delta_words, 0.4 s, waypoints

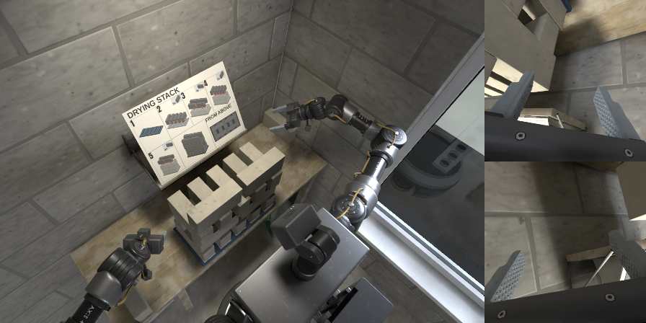R 198 1027 922, -83 54 13, -15 0 -99, 102. L -249 1005 371, 0 79 61, -100 1 0, 74. Base. Camera 2068, 5 83 56, 100 -5 0

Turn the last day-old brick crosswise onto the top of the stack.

R right 33 down 109 away 113 tipaway 5 cw 22 tipright 2 L left 75 down 124 near 55 tipnear 9 ccw 24 tipright 2 B500500500
